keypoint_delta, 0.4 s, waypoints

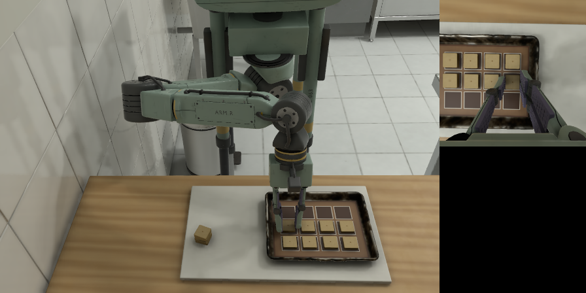R 108 733 547, -1 95 -33, -100 0 4, 28. Camera 772, -4 68 73, 100 6 0

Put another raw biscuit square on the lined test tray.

R500494500515500500485500501
